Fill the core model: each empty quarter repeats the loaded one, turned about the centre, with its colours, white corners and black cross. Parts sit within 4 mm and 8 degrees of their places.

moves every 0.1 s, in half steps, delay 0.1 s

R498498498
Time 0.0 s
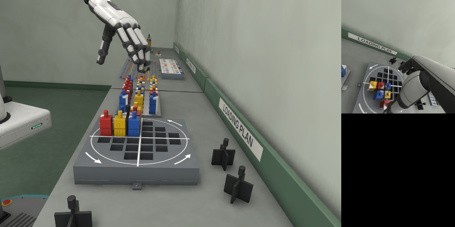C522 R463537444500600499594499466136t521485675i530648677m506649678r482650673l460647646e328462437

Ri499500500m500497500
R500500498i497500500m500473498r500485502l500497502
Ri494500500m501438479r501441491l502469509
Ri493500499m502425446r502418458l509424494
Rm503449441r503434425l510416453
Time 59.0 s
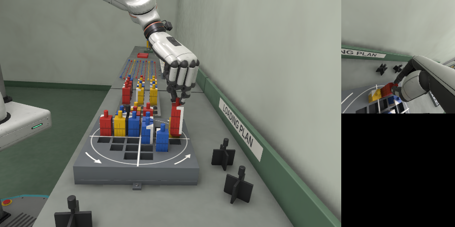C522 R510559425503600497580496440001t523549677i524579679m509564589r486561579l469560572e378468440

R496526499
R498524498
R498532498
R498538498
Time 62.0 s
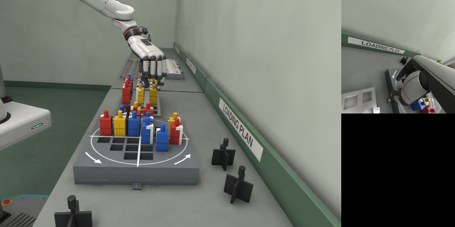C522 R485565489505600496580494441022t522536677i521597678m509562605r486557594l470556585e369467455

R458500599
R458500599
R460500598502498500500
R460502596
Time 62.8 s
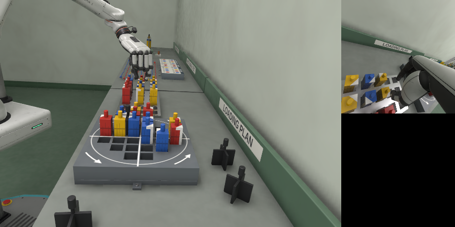C522 R470567527506600496581492442022t522536677i521597678m509562605r486557594l470556585e371472471

R495512509
hold
hold
hold
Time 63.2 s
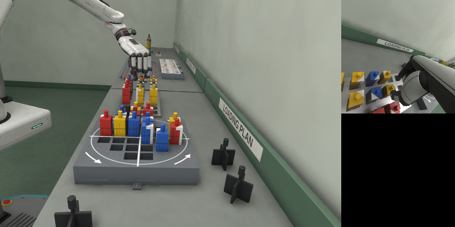C522 R468570531506600497581493442022t522536677i521597678m509562605r486557594l470556585e372473474

hold
R500500498
hold
hold
R500498498
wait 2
R500504498t500506500i500495500
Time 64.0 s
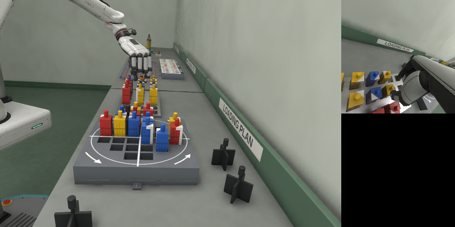C522 R469570531506600497581493442022t522536677i521597678m509562605r486557594l470556585e372473474

R498512498
R498516498t500505500i500495500
R498514500t499504500i500495500
R498514498t499504500i500495500
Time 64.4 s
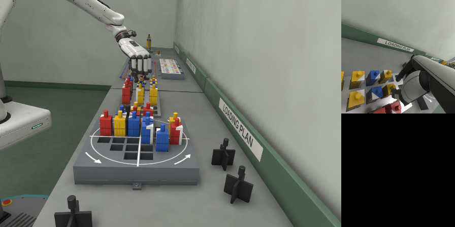C522 R469573531506600497581493442014t522542677i522592678m509562605r486557594l470556585e372474474

R498516498t499505500i500494500
R500512498t500505500i500494500
R500508498t500505500i500494500
Rt500505500i501494500
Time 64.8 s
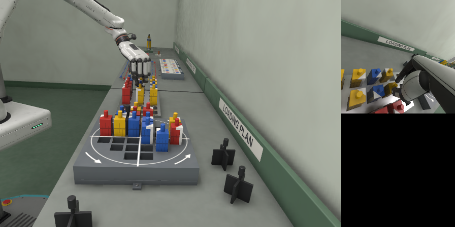C522 R469576531506600497581493442004t521548677i522585678m509562605r486557594l470556585e373475475

R498500498t500502500i501494500
Rt501504498i501495498r500500499
Rt501511496i501490496m500500496r500501496l501500497
Rt502517494i503486494r500500496l501501496
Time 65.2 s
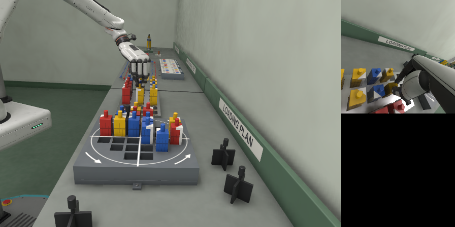C522 R469577531506600497581493442001t521549677i523581679m509562605r486557594l470556585e373475475

Rt502517495i503485495m500500495r500500496
R500496498t501516495m500500495r500500496l501501496
R500482498m500500496r500500496
R500464498i502484494m500500496r500501496l500501497
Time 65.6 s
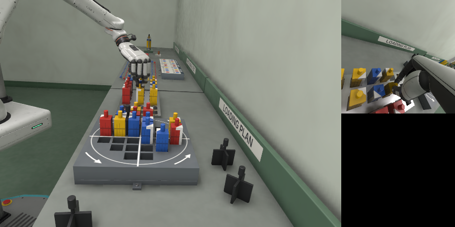C522 R469577531506600497581493442000t522551676i524581678m509562599r486557588l470557580e373475475

R498442498m500500496r499501496l500501497
R497428496
R497414482t502516495m500500496r500501496l500501497
R495406462
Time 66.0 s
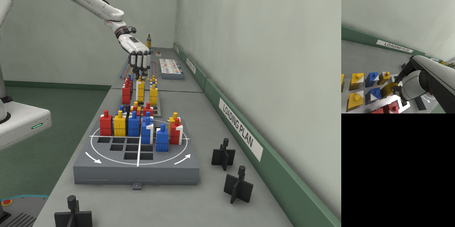C522 R468566531506600497581493442000t521551676i523580678m509562594r486558584l470558576e371472472

R491412439m500501496r500502497l500501497
R489424423
R487438411
R486446405498500500500r499502499
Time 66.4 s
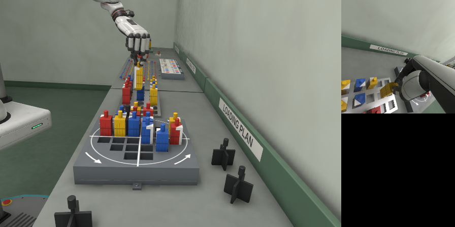C522 R467547519506600497581493442000t522551676i523580678m509564590r486559580l469559572e363466461

R485456401
R484462397
R484470395
R484474393
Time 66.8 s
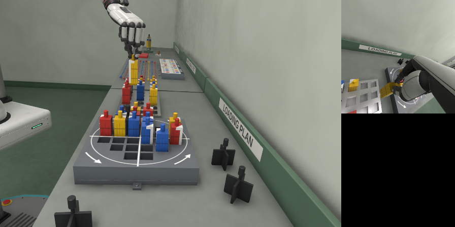C522 R464537498506600497581493442000t522551676i523580678m509564589r486561579l469559572e352462447

R484478393
R483482391
R483488391
R483492391
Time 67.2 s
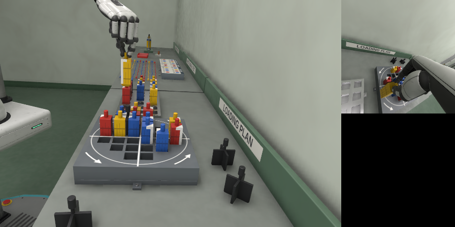C522 R460533474506600497582493443000t522551676i523580678m509564589r486561579l469559572e339461436

R483494391
R483496391
R484498393
R485500391
